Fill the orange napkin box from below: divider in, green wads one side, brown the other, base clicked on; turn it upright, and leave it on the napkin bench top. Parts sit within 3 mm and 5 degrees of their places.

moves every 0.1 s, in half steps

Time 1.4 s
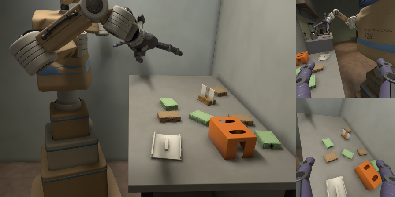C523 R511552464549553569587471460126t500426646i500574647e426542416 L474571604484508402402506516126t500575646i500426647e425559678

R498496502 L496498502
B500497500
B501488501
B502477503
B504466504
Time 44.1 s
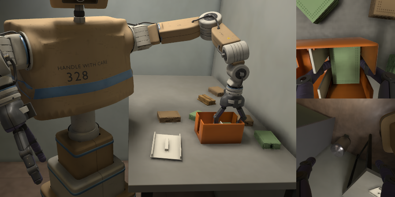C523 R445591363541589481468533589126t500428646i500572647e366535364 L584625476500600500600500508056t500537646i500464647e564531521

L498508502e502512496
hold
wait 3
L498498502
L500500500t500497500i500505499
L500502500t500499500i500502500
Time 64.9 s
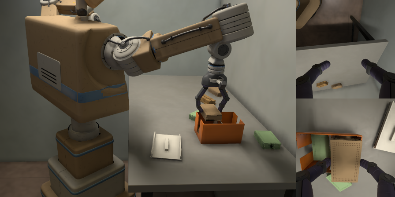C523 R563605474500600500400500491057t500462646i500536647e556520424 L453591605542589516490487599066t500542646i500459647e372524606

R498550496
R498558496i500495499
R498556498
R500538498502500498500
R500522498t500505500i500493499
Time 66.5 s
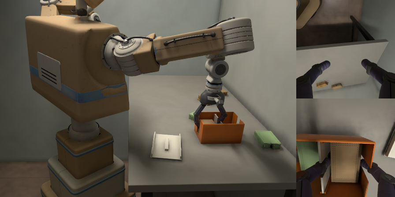C523 R564621473500600500400500491060t500461646i500537647e559528425 L453591605542589516490487599066t500542646i500459647e372524606

R498486500
R498470500i500503500e494478504
R498444500e490470499
R500422500498504500500e486462497
R500424506498516502500
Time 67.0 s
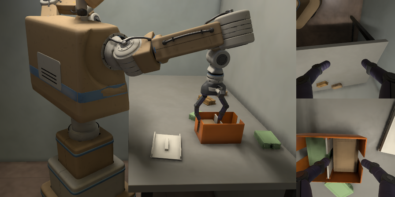C523 R564612474500600500400500492066t500458646i500541647e557522424 L453591605542589516490487599066t500542646i500459647e372524606

R499440516500532502500t500494500i500506500
R500466528500554500500t500493500i500508500
R499490538498576500500
R501502544498586500500
R501504546500590500500t500499500e505500550
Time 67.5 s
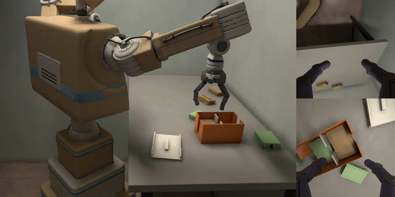C523 R564602482500600499412500547080t500451646i500548647e557518432 L453591605542589516490487599066t500542646i500459647e372524606

R499506546502592498500e503500548
R499506544500592498500e499494550
R501506544500590500500e497496550
R501506544500594500500e499506548
R501506544502594498500e501514546
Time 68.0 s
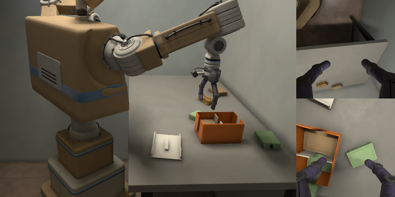C523 R564604495500600499479501598081t500451646i500549647e556518445 L453591605542589516490487599066t500542646i500459647e372524606

R501506544502592498500e499514548
R501512544500590500500e495510550
R501520544500590500500e494516552
R502536536500578498500e499528544
R500550526502560498500e504538534
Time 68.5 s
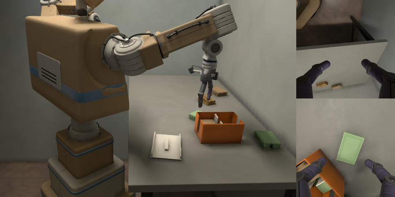C523 R565610507500600499558501582081t500451646i500549647e556522458 L453591605542589516490487599066t500542646i500459647e372524606

R501544516502538498500
R500526506502518498500
R498512500
hold
R498498498500500500500
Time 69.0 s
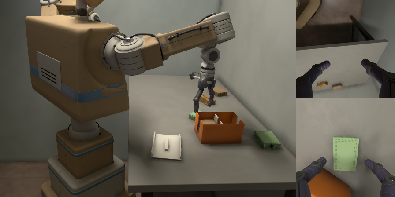C523 R565617510500600500572500569081t500451646i500549647e556527460 L453591605542589516490487599066t500542646i500459647e372524606

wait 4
R500498496
hold
hold
hold
R498504496
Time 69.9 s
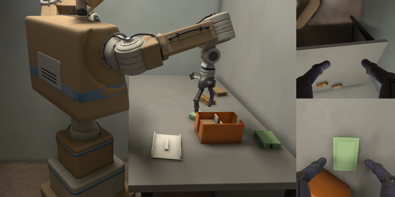C523 R565617510500600500572500569081t500451646i500549647e556527460 L453591605542589516490487599066t500542646i500459647e372524606

R500516496
R500534496
R500544498t500506500i500495500
R498538498t500512500i500489500
R498522496502500500500i500489500
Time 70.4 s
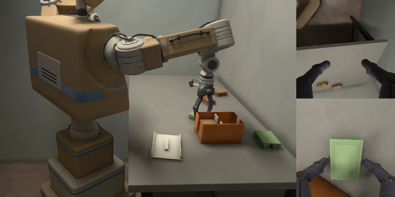C523 R565626510500600499572500569072t500456646i500545647e557533462 L453591605542589516490487599066t500542646i500459647e372524606

R498508496t500499500i500499500
Rt500502499i500493499
Rt500505499i500488498
Rt500509499i500485498
R500496498t500509499
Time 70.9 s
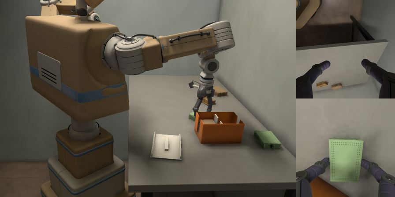C523 R565628510500600500572500569061t500460646i500537646e558534461 L453591605542589516490487599066t500542646i500459647e372524606

R500484498t500511499i500487499
R498468498i500487498
R498438498t500510499i500486498
R502410494500502500500e488448493
R510402477500512502500e489444479
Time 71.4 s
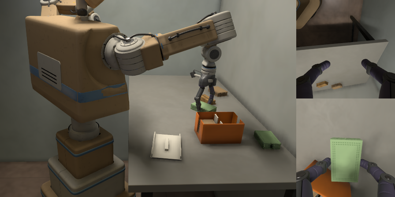C523 R566615510500600501573499569057t500463646i500536646e557526459 L453591605542589516490487599066t500542646i500459647e372524606

R521410457498522502500t500507499i500489499e491446463
R535430432500536500500t500506499i500492499e496456446
R546456413500548500500t500504499i500494499e503476432
R551484403498552500500t500503499i500496499
R551502403498552500500t500502500i500498500
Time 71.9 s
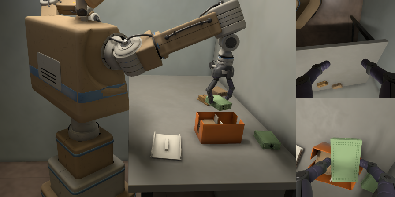C523 R577600488500600500594500534056t500463646i500535646e557518442 L453591605542589516490487599066t500542646i500459647e372524606

R544510417498546500500t500502500
R535508432500538500500t500503500i500496500
R521504457500524500500t500505499i500493499
R510500477498512500500
Rt500507499i500491498
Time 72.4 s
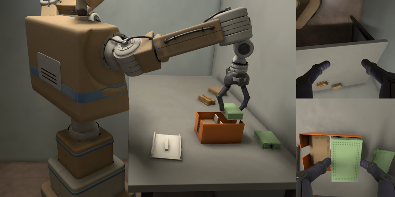C523 R584602475499600500600501510057t500463646i500536647e558522431 L453591605542589516490487599066t500542646i500459647e372524606

R498498498t500506500
R498498500500500498500
Rt500505499i500492499
Rt500505499i500494499
Rt500504499
Ri500495500
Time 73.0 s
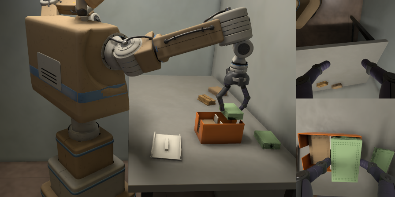C523 R584602476500600500600500510056t500463646i500535646e558522430 L453591605542589516490487599066t500542646i500459647e372524606

hold
R496498500
Ri500494499
hold
hold
R498504498
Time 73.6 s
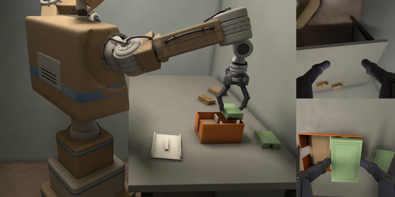C523 R584603476500600500600500510056t500463646i500536647e558522430 L453591605542589516490487599066t500542646i500459647e372524606

R498514498500502500500i500493499
R500532498
R500548498
R498556498t500505500e507522509
R498554498
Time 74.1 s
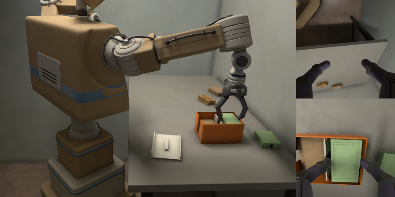C523 R584615476500600500600500509056t500463646i500536647e560527431 L453591605542589516490487599066t500542646i500459647e372524606

R498536498
R498520498
R498506500
Rt500504499i500494499
Rt500503499
Ri500495499
hold
R498498498t500505499i500493499
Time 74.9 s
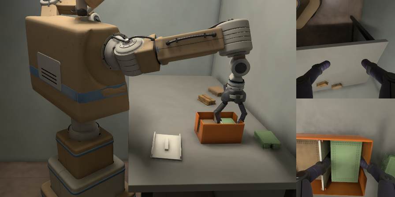C523 R584619476500600500600500509057t500462646i500536646e560529431 L453591605542589516490487599066t500542646i500459647e372524606

R498500498t500504500i500494500
Rt500501500i500498500
R498500498t500499500i500501500
Rt500497500i500503500
R498496498t500496500i500504500
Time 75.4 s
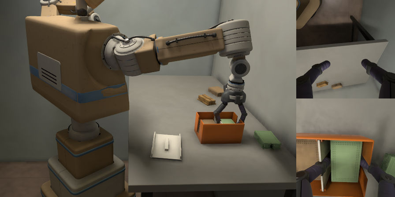C523 R584620475500600500600500509061t500460646i500538647e560530431 L453591605542589516490487599066t500542646i500459647e372524606

R498486498
R498472498i500503500
R498448500
R500428500
R514428495506502498500
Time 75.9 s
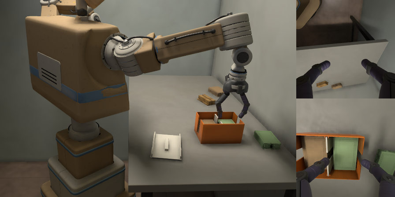C523 R584610475500600500600500509066t500458646i500541647e559525430 L453591605542589516490487599066t500542646i500459647e372524606

R533446490514504499500t500495500i500506500
R563474482526506502500t500493500i500508500
R592500474538506501500
R606520471544508501500
R606532469544510501500
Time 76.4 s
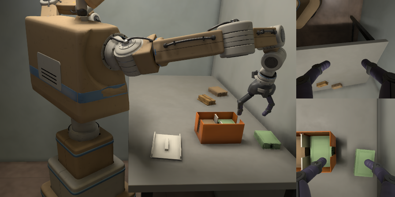C523 R606606471499595531600501502081t500451646i500548647e559529422 L453591604542589516490487599066t500542646i500459647e372524606

R596548473540508499500
R574556479530506498500
R545546487518504497500
R521530493510502497500e506542524
R506514496
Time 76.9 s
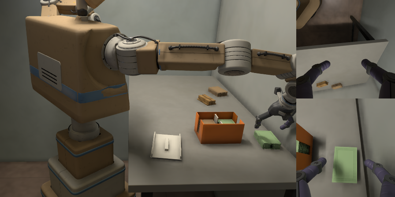C523 R621617467500587550600500498081t500451646i500548647e562543430 L453591604542589516490487599066t500542646i500459647e372524606

R498502500
hold
hold
hold
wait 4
R494504502
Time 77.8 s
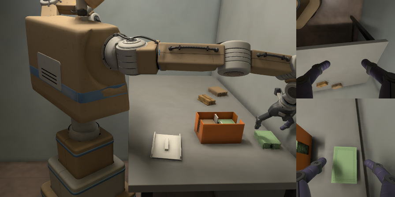C523 R621618467501587550600500498081t500451646i500548647e562544430 L453591605542589516490487599066t500542646i500459647e372524606

R492514501
R494532500
R496546500t500507500i500494500
R496538500t500513500i500488500
R496520500i500488500
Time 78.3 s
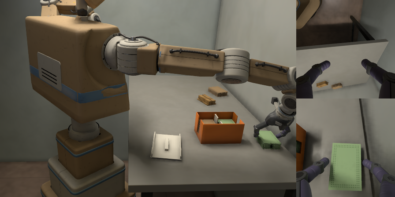C523 R621627468501587550600500498065t500460646i500542647e562550431 L453591605542589516490487599066t500542646i500459647e372524606

R496508498t500501500i500496500
Rt500504499i500492499
Rt500508499i500487498
Ri500487498
R496494500t500510499i500486498
R494480500t500510499
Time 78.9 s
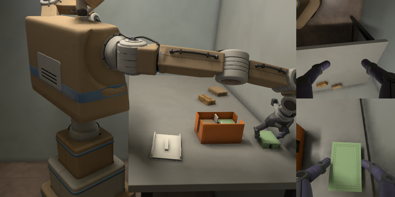C523 R621628467501587550600500498059t500462646i500538646e562550431 L453591605542589516490487599066t500542646i500459647e372524606

R490462501502500500500i500486498
R470432506502498500500t500510498
R447404510500496500500
R421398517500494502500t500508499i500488499e473448420
R402408521500492502500t500506499i500490499e469466424
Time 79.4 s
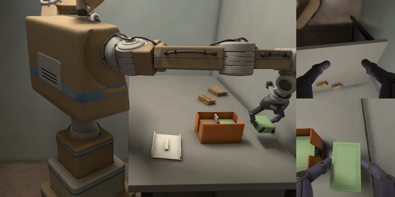C523 R611609470500586551600500500055t500464646i500536646e559539415 L453591604542589516490487599066t500542646i500459647e372524606

R396432523500490502500t500505500i500491499e472488434
R398460523500490502500t500504499i500494499e475498450
R410486520500492502500t500503500i500495500e482510467
R427506515500492502500t500502500i500496500e488514475
R455512509i500497500
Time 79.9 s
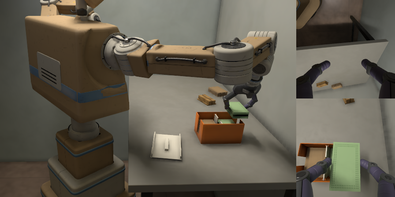C523 R588600475497587550600499507056t500464646i500536647e552540400 L453591605542589516490487599066t500542646i500459647e372524606

R476508506
R488504501t500505499i500494499
Rt500506499i500493499
hold
hold
hold
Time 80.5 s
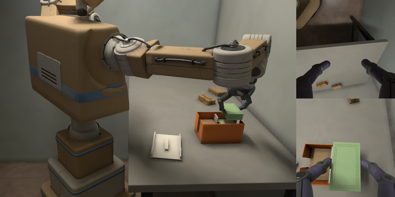C523 R584603476496586550600500509056t500464646i500536647e551541399 L453591605542589516490487599066t500542646i500459647e372524606

Rt500505500
R500498500
hold
Rt500504499i500494499
Rt500503499i500495499
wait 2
R498504500t500505499i500494499
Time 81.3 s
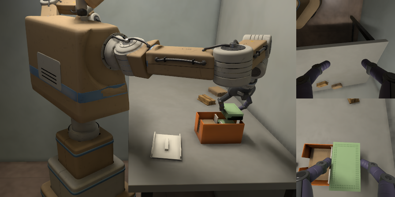C523 R584603476496586550600500509057t500463646i500537646e552541399 L453591605542589516490487599066t500542646i500459647e372524606

R498514500t500506499i500493499
R496532498500498500500i500492499
R496542498
R498536500
R498520500
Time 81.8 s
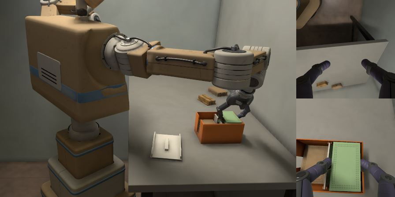C523 R584612476495586550600500510056t500464646i500537646e552543400 L453591604542589516490487599066t500542646i500459647e372524606

R498508500
hold
hold
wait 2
R498498498500502500500t500503500i500495500
R498500498t500501500i500498500
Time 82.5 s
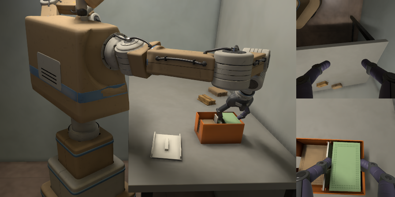C523 R584613476495586550600500509056t500464646i500537647e552543399 L453591605542589516490487599066t500542646i500459647e372524606

Rt500499500i500501500
R498498500t500497500i500503500
R498496500t500496500i500504500
R498484500
R496468500
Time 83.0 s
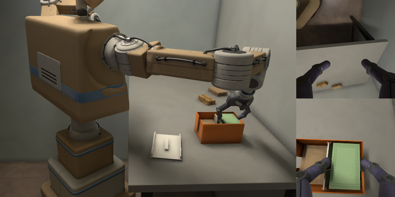C523 R584611476495586550600500509065t500459646i500540647e552543399 L453591605542589516490487599066t500542646i500459647e372524606

R494450502500498498500t500499500
R490436505501492492500t500499500
R473442514498474478500
R456460523494456466500
R444468532493442455500
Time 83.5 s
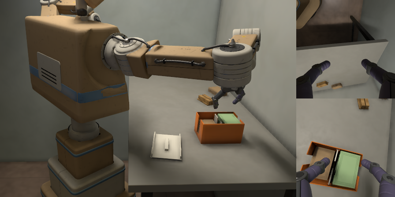C523 R579599479500588548595485527066t500459646i500541647e551540399 L453591604542589516490487599066t500542646i500459647e372524606

R435468538492432447500
R429470537488428443500e510470529
R431472537486430447500e513456539
R442476532485440455500e515456547
R454480525486452465500
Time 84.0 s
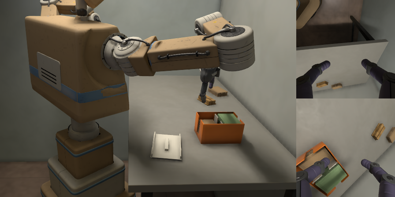C523 R562592489516589542544455578066t500459646i500541647e554532406 L453591605542589516490487599066t500542646i500459647e372524606

R471486516491470479500
R483492507495484490500
hold
R496498500500498500500
hold
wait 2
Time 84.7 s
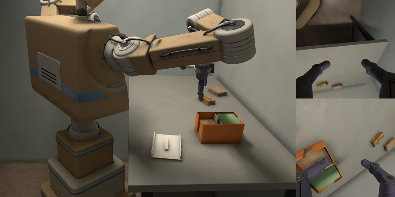C523 R558591491519589541527455585066t500459646i500541647e555528411 L453591605542589516490487599066t500542646i500459647e372524606

B500501497
B499503491
B498505484
B497507477
R498496498 B497509469
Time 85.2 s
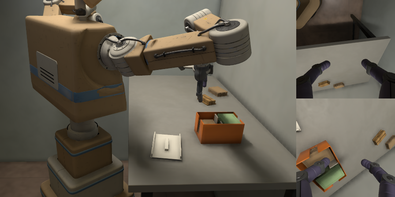C523 R556591486521589540531455584066t500459646i500541647e549528406 L456591605543589514495487599066t500542646i500459647e376524610

B497511463
B496513458
B495515453
B495517446
B494518441
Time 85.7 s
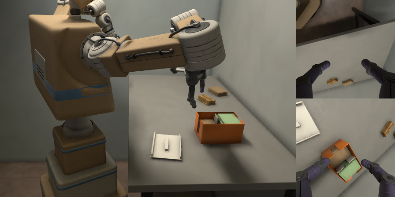C523 R550591472527589537543455578066t500459646i500541647e528528392 L468591604544589508509487599066t500542646i500459647e391524623

B494520436
B494522431
B493522429
B493523425
B493524422
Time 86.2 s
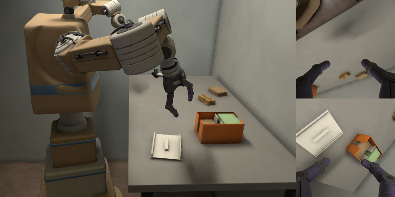C523 R533591451535589529561455565066t500459646i500541647e491528379 L488591599545589496534487593066t500542646i500459647e419524637

B493526418
B493526417
B493526416
B493525418
B492527415
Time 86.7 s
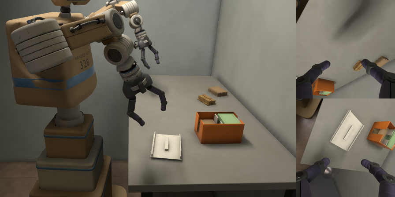C523 R503591430543589515580455540066t500459646i500541647e444528376 L511591585541589481564487576066t500542646i500459647e456524644

B492526416
B493526417
B493525419
B493524423
B493523425
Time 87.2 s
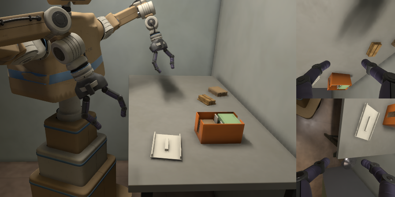C523 R475591421545589503588455516066t500459646i500541647e398528388 L525591568534589471582487555066t500542646i500459647e492524639

B494523428
B494521434
B494519438
B495518442
B495517447
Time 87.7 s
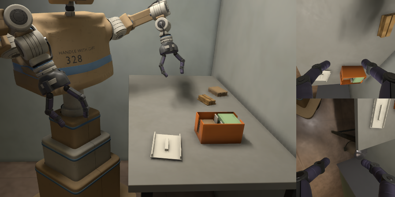C523 R445591421544589490589455491066t500459646i500541647e366528407 L534591547524589462594487530066t500542646i500459647e519524627

B495514453
B496512459
B497511464
B497509471
B497507478
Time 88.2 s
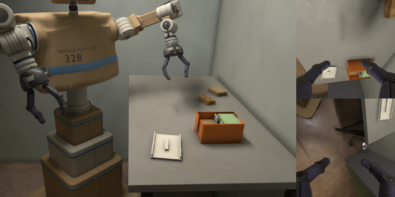C523 R430591423542589484587455479066t500459646i500541647e349528422 L536591536519589459598487517066t500542646i500459647e534524616

B498505485
B499503491
hold
hold
hold
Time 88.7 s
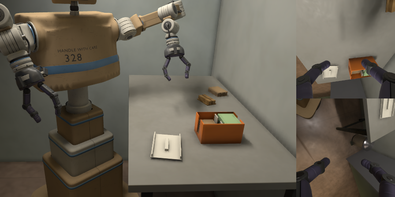C523 R426591425542589482586455475066t500459646i500541647e346528426 L537591533517589458598487513066t500542646i500459647e536524614

hold
L504500506498494502500t500505500i500495500
L511502513495484508500t500508500i500492500
L528508530493464518500
L543516545488444527500
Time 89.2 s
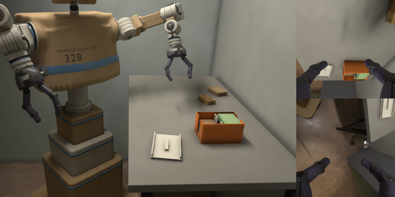C523 R426591425542589482586455475066t500459646i500541647e346528426 L540592536517589458596494526078t500548646i500453647e536527618

L556520556484428533500t500501500
L562522560483422537500
L562522562483418539500
L562522564483418539500
L562522562483418539500
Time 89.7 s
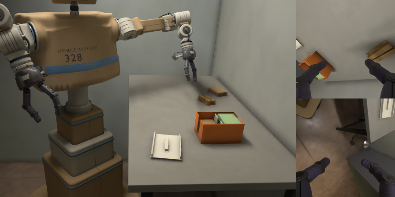C523 R426591425542589482586455475066t500459646i500541647e346528426 L559599554516588456542534584081t500549646i500452647e530542633

L560522560483420537500
L562522560483420537500
L562522560483422539500
L562522562483420541500
L560522560483420539500
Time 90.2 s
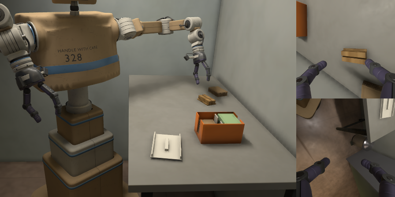C523 R426591425542589482586455475066t500459646i500541647e346528426 L576606571516587454459548577081t500549646i500452647e526548639

L562522560483420539500
L562522560483420539500
L562522560483420541500
L564520561483420541500
L562520560483420541500
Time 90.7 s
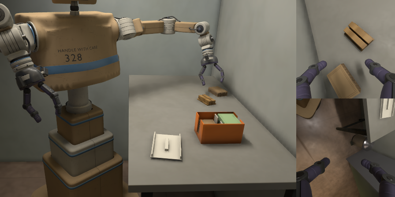C523 R426591425542589482586455475066t500459646i500541647e346528426 L594613587517586452405527515081t500549646i500452647e529546635

L560520560483422541500
L551516550488436533500
L541512541490446527500
L526506526493466516500e523504457
L513500513498482506500e509504479
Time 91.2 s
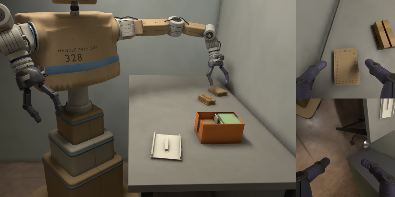C523 R426591425541589482586455475066t500459646i500541647e346528426 L605618598517586451406501467081t500549646i500452647e537545621

L504496506500494502500e505498492
Le504498496
hold
hold
L494504498500498500500
